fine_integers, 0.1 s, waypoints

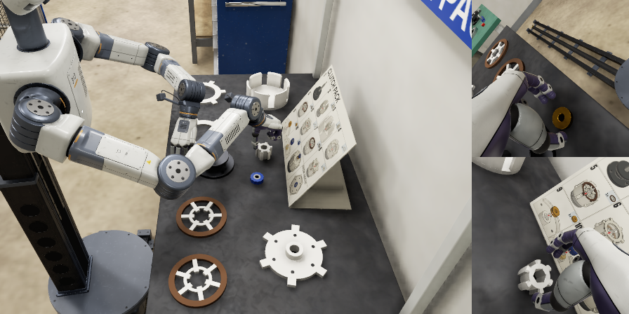R 680 -14 66, 0 0 -100, 87 49 0, 66, tips 15 6 124, 24 88 125, 7 87 125, -10 40 66, -21 39 60. L 393 -19 40, 0 0 -100, 39 92 0, 54, tips 15 -12 124, 24 -81 125, 6 -81 125, -10 -40 66, -22 -39 60. Base. Camera 397 -1022 939, 13 73 -67, 99 -17 1
67996,-1365,6588,15860,27103,56,6612,1507,639,12432,2358,8760,12544,655,8740,12536,-992,3996,6649,-2127,3855,5954,39291,-1897,4044,6297,30753,52,5397,1485,-1232,12442,2380,-8140,12536,617,-8117,12539,-1009,-3994,6635,-2156,-3926,5986,0,0,0

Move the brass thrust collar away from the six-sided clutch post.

67993,-1364,4588,15884,27095,93,6669,1511,613,12431,2380,8801,12542,584,8766,12533,-996,4002,6667,-2071,3867,5968,39229,-1817,2544,6305,30761,56,5402,1500,-1190,12440,2379,-8156,12537,609,-8072,12538,-1014,-3992,6640,-2133,-3928,5996,3,45,0
